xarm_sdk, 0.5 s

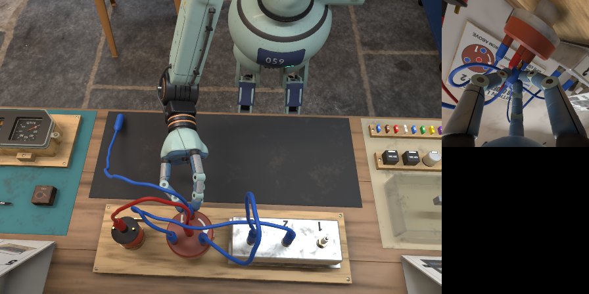R 600 -226 130, 98 16 -13, -17 98 -6, 13, tips 0 -15 149, 9 10 147, -10 11 148. Base. Camera 811 -148 772, -46 -3 -89, -4 100 -1
arm.set_servo_cartesian([600.2, -226.4, 129.7, -155.2, 81.7, -145.8])
arm.set_gripper_position(76)
arm.move_thumb(0.0, -15.0, 148.7)
arm.move_index(9.2, 10.5, 147.1)
arm.move_middle(-9.5, 10.6, 148.3)
base.move(0.0, 0.0, 0.0)

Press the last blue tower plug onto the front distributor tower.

arm.set_servo_cartesian([600.1, -226.2, 116.8, -141.2, 80.4, -131.4])
arm.set_gripper_position(3)
arm.move_thumb(0.0, 10.6, 134.4)
arm.move_index(8.1, -5.0, 142.9)
arm.move_middle(-5.5, -7.0, 143.1)
base.move(-0.1, 0.0, 0.0)
